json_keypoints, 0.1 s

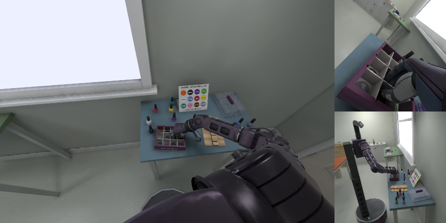R 386 -237 34, 3 6 -100, 56 83 7, 16, tips 12 25 105, 19 54 106, 5 53 105, -9 34 53, -18 33 47. Base. Camera 116 -37 718, 54 -27 -80, -46 -89 0
{"arm": {"points": [381.6, -244.5, 153.8, 375.6, -251.6, 32.9, 395.4, -222.2, 35.4], "thumb": [12.1, 25.4, 104.6], "index": [19.3, 54.4, 105.7], "middle": [5.1, 52.6, 105.2], "ring": [-8.5, 33.5, 52.7], "little": [-18.1, 32.8, 47.1]}, "base": [0.0, 0.0, 0.000]}

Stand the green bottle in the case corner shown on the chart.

{"arm": {"points": [382.5, -246.5, 174.5, 376.4, -253.6, 53.5, 396.0, -224.8, 55.9], "thumb": [12.1, 25.1, 104.3], "index": [19.4, 54.0, 105.8], "middle": [5.6, 53.6, 105.2], "ring": [-8.5, 33.5, 54.6], "little": [-17.3, 32.3, 48.7]}}
